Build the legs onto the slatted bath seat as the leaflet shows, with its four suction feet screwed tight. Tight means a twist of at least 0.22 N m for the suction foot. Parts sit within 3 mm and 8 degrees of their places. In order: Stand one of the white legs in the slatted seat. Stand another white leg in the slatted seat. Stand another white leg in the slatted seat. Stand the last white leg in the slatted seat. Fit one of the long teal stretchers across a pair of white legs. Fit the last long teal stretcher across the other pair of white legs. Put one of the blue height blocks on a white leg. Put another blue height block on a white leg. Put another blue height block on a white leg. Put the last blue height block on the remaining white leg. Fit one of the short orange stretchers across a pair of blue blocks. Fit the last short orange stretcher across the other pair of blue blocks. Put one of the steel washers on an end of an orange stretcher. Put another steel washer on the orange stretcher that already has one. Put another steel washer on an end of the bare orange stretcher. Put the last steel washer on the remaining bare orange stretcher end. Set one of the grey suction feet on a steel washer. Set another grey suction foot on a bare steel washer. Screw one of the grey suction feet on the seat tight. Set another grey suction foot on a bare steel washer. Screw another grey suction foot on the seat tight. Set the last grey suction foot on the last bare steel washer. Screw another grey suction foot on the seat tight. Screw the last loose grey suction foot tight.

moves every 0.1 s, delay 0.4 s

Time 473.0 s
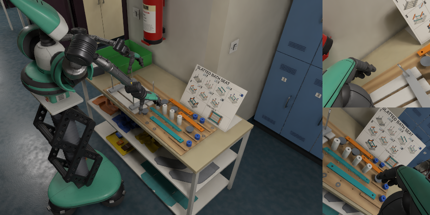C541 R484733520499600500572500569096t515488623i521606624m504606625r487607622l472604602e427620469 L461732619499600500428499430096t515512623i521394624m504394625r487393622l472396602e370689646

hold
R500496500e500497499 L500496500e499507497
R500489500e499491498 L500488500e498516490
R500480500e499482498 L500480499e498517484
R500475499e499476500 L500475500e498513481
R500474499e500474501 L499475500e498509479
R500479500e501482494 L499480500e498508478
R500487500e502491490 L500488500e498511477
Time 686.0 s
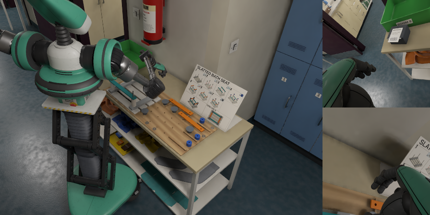C541 R501757631498600502591501541044t515517625i524576625m506577625r490541566l478540559e494712535 L311724625499600499483499402096t515512623i521394624m504394625r487393622l472396602e271626543

R543513463500511499500
R543513463499511499500
R543512463499511499500
R543512463499511500500
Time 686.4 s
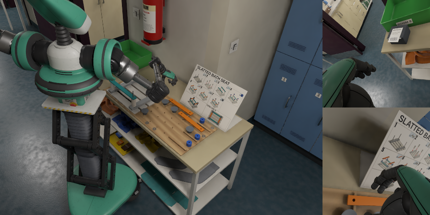C541 R518763616499600501596501527044t515517625i524576625m506577625r490541566l478540559e499709523 L310724625499600499483499402096t515512623i521394624m504394625r487393622l472396602e271626543

R543513463500512500500
R543513464500512499500e504491488
R543513463499511499500
R543512463499511499500
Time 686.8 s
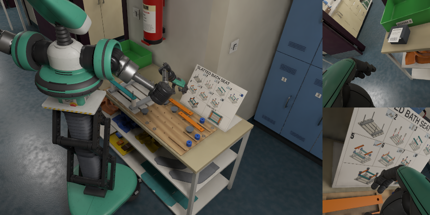C541 R536768601500600501599500512044t515517625i524576625m506577625r490541566l478540559e503704513 L310724625499600499483499402096t515512623i521394624m504394625r487393622l472396602e271626543

R543513463500511500500
R540516465500511500500
R537523468499510499500
R528529476499508499500
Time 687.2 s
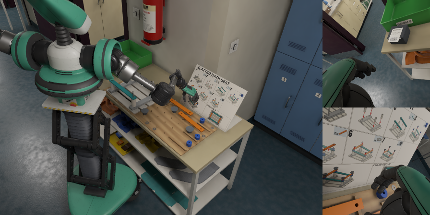C541 R553774586500600501600500495044t515517625i524576625m506577625r490541566l478540559e504700507 L310724625499600499483499402096t515512623i521394624m504394625r487393622l472396602e271626543

R515530487
R505523496
R500511501
hold
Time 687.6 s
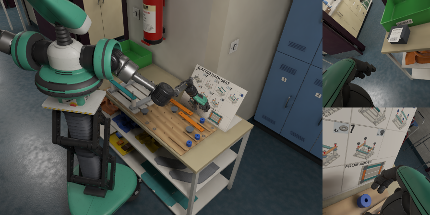C541 R570781571500600500598500480044t515517625i524576625m506577625r490541566l478540559e504701507 L310724625499600499483499402096t515512623i521394624m504394625r487393622l472396602e271626543

hold
hold
hold
R498511501
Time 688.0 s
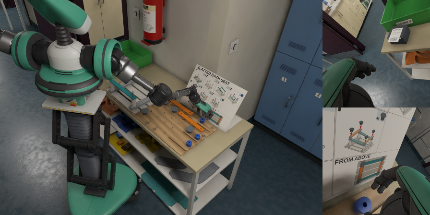C541 R574790568500600500597500477044t515517625i524576625m506577625r490541566l478540559e502705512 L311724625499600499483499402096t515512623i521394624m504394625r487393622l472396602e271626543

R497520501501499501500
R497523501
R500517500
R500510500
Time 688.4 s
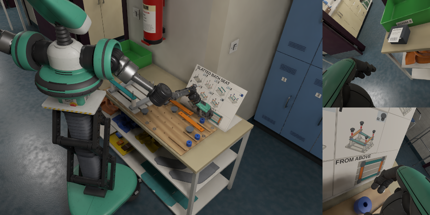C541 R574791568500600500597500477044t515517625i524576625m506577625r490541566l478540559e501706513 L310724625499600499483499402096t515512623i521394624m504394625r487393622l472396602e271626543

R500503500
hold
Rt500504500i500497500m500497500
Rt500510500i500491500m500492500
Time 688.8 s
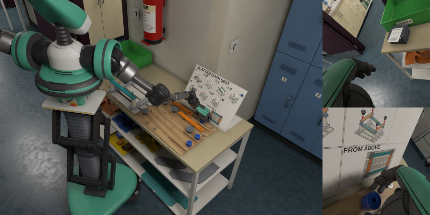C541 R573799568499600501597501478044t515517625i524576625m506577625r490541566l478540559e499709516 L310724625499600499483499402096t515512623i521394624m504394625r487393622l472396602e271626543

Rt500513500i500488500m500488500
Rt500512500i500488500m500488500
Rt500503499i499499500m500499500
Rt501507497i499499498m500500498r500500498l500500499
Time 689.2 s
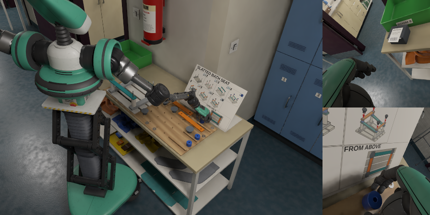C541 R573799568500600501597501478037t515521625i524573625m506573625r490541566l478540559e499709517 L310724625499600499483499402096t515512623i521394624m504394625r487393622l472396602e271626543

R500499500t501510497i499498499m500499498r500500497l501500497
R500491500t501510497i499494498m500495498
R501483500t500509498i499493499r500500497
R501476499r500500497l500500498e510487486
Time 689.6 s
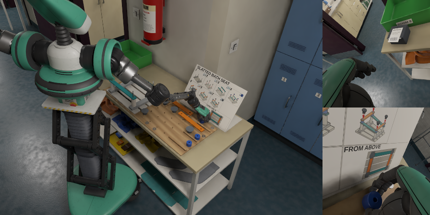C541 R573799568500600501597501478028t515525625i524567626m506568626r490541565l478540559e499709517 L310724625499600499483499402096t515512623i521394624m504394625r487393622l472396602e271626543

R501475500l500500498
R500483500t501509498r500500497l500501498
hold
Ri499495499r500501497l500501498
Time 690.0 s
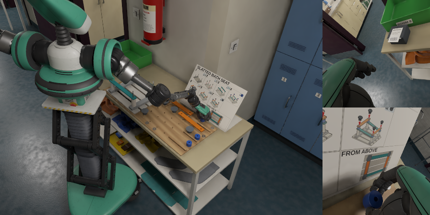C541 R573794568500600501597500478026t515527624i524568625m506568625r490541562l479540556e500708515 L311724625499600499483499402096t515512623i521394624m504394625r487393622l472396602e271626543

hold
R498499501
R490497504500498500500r499501499l500501498
R480495509500496500500
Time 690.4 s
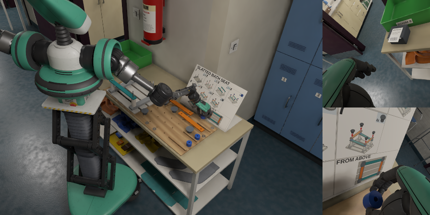C541 R573789568500600501597500478026t515527624i524567626m506568625r490541559l479541554e502704511 L310724625499600499483499401096t515512623i521394624m504394625r487393622l472396602e271626543

R467493516500493500500
R457491521500491500500r500501499
R451490523500490500500
R450489524500490500500e500498493
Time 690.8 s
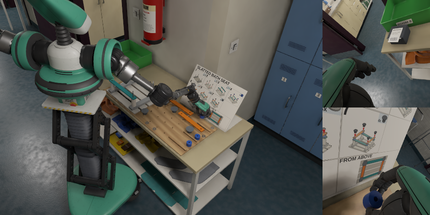C541 R569788570500600501598501480026t515527624i524568626m506568625r490542557l478542551e502704509 L311724625499600499483499402096t515512623i521394624m504394625r487393622l472396602e271626543

R450490524500490501500e500499496
R450490524500490501500e499502499
R450490524500490501500e497505502
R450489525500490501500e496507505
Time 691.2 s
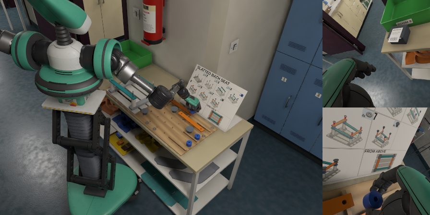C541 R550784579500600501600500493026t515527624i524568626m506568625r490543556l478542551e501703504 L310724625499600499483499401096t515512623i521394624m504394625r487393622l472396602e271626543

R450489524500490501500e495508507
R450489524501490501500e494510509
R450489524501490501500e493511511
R450490524500490501500e491513514
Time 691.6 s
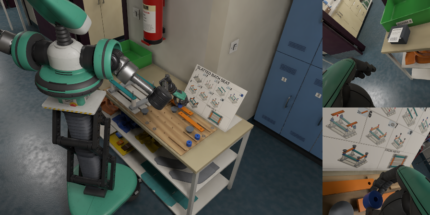C541 R533780588500600501600500506026t515527624i524568626m506568625r490543556l478542551e501704504 L311724625499600499483499401096t515512623i521394624m504394625r487393622l472396602e271626543

R450490524500490500500e490514517
R449490524500489500500
R450489524500489501500
R450489524500490501500
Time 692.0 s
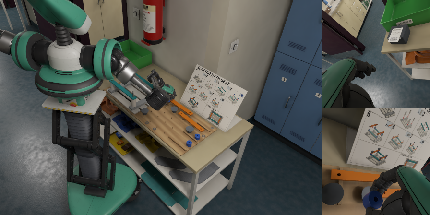C541 R512776598499600502598501520026t515527624i524568626m506568625r490543556l478542551e498708508 L310724625499600499483499402096t515512623i521394624m504394625r487393622l472396602e271626543

R450489524501490500500
R449490524501490500500
R450489524500490501500e483511527
R450489524500490501500e482509528
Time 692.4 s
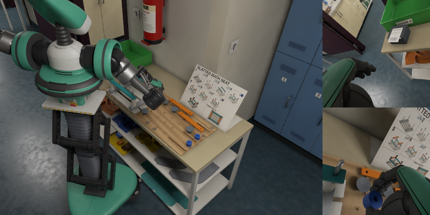C541 R492771608499600501594501534026t515527624i524568626m506568625r490543556l478542551e494714515 L310724625499600499483499401096t515512623i521394624m504394625r487393622l472396602e271626543

R451489524500490500500e480508528
R450490524501490500500e477508528
R450489523501490501500e476507529
R449489523501489501500e475505529
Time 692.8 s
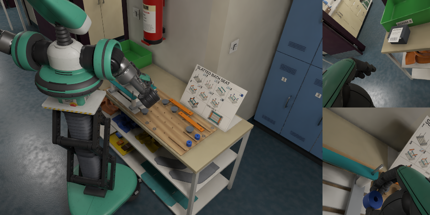C541 R471767618498600501588501547026t515527624i524568626m506568625r490543556l478542551e486720525 L310724625499600499483499401096t515512623i521394624m504394625r487393622l472396602e271626543

R450489523500490501500e474502529
R450489524500490500500
R450489524501490500500
R450489523501490501500
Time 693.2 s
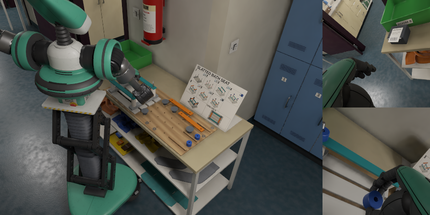C541 R449762629498600502580501560026t515527624i524568626m506568625r490543556l478542551e475724541 L310724625499600499483499401096t515512623i521394624m504394625r487393622l472396602e271626543

R450489523501490501500
R453490522501490501500
R464497517501492500500e479493520
R477505511500495500500
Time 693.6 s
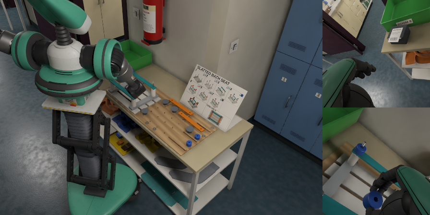C541 R431759638498600502572500570026t515527624i524568626m506568625r490543556l478542551e466724550 L310724625499600499483499402096t515512623i521394624m504394625r487393622l472396602e271626543

R490506505
R497502501
hold
hold
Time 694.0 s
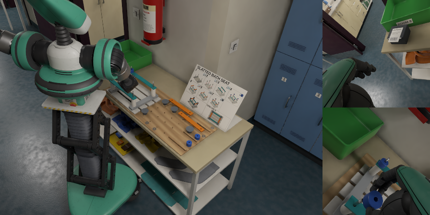C541 R414756646498600502563500578026t515527624i524568626m506568625r490543556l478542551e455721560 L310724625499600499483499401096t515512623i521394624m504394625r487393622l472396602e271626543

R502501501501500501500
R503502502
hold
hold
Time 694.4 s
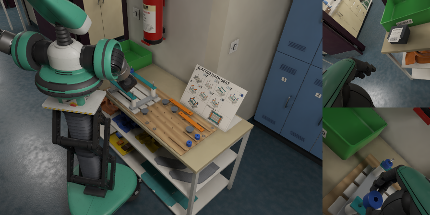C541 R412757647497600502562500579026t515527624i524568626m506568625r490543556l478542551e453721561 L311724625499600499483499402096t515512623i521394624m504394625r487393622l472396602e271626543

hold
R500503500
R500508500
R500514500
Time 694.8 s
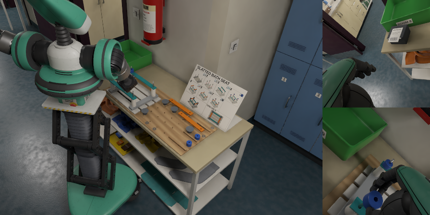C541 R413758647496600502562500579026t515527624i524568626m506568625r490543556l478542551e454721561 L310724625499600499483499402096t515512623i521394624m504394625r487393622l472396602e271626543

R500518500
R500521499
R500521499
R500518500
R500513500
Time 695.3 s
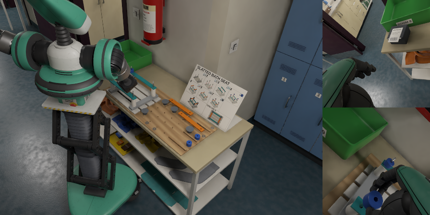C541 R413761647496600502562500579026t515527624i524568626m506568625r490543556l478542551e453721560 L310724625499600499483499402096t515512623i521394624m504394625r487393622l472396602e271626543

R500507500
hold
hold
Rt501506499i500495499m500497499
